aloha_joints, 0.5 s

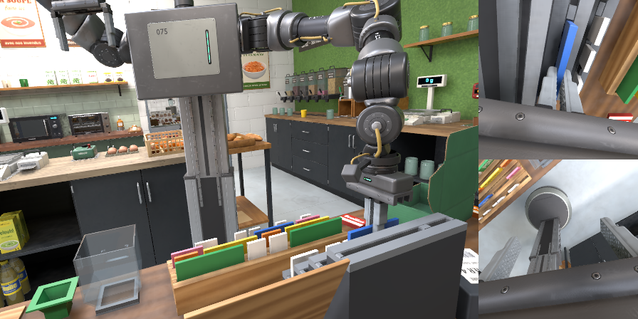R joints 138 35 -91 138 -76 45 -161, 332 -199 599, 0 0 -100, 0 -100 0, 110. L joints 81 42 -116 72 -57 4 55, 553 419 170, 0 -1 -100, -92 -38 0, 7. Torso joints 931. Base. Camera 1046 184 447, -97 -4 -23, -2 100 -8
[1.421, 0.734, -2.027, 1.263, -0.997, 0.062, 0.962, 0.06, 2.402, 0.606, -1.583, 2.402, -1.322, 0.793, -2.814, 1.00, 0.931, 0.000, 0.000, 0.000]

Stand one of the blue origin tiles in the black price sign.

[1.404, 0.726, -2.028, 1.244, -0.983, 0.062, 0.953, 0.00, 2.402, 0.606, -1.583, 2.402, -1.322, 0.792, -2.814, 1.00, 0.931, 0.000, 0.000, 0.000]
